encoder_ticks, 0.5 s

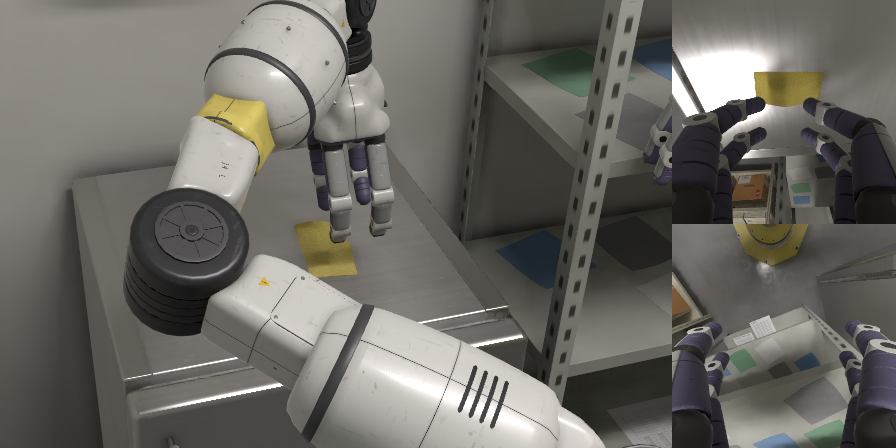R joints 132 14 -93 87 128 -98 -5, 571 0 1031, 0 0 -100, 17 99 0, 202, tips 29 -117 235, 29 116 235, -29 116 235, -29 -116 235. L joints 131 60 -108 92 -66 102 37, 667 538 923, -1 -10 -100, 100 7 -1, 62, tips 29 44 234, 29 -44 234, -29 -44 234, -29 44 234. Torso joints 346. Camera -634 766 1768, 82 -13 -55, -14 -99 3
3553,2204,990,3040,3503,933,1989,202,29,-117,235,29,116,235,-29,116,235,-29,-116,235,3535,2731,824,3098,1296,3208,2469,62,29,44,234,29,-44,234,-29,-44,234,-29,44,234,346

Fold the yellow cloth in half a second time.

3552,2202,990,3037,3503,932,1988,202,29,-117,235,29,116,235,-29,116,235,-29,-116,235,3490,2758,819,3131,1265,3158,2473,62,29,44,234,29,-43,234,-29,-45,235,-29,45,235,346
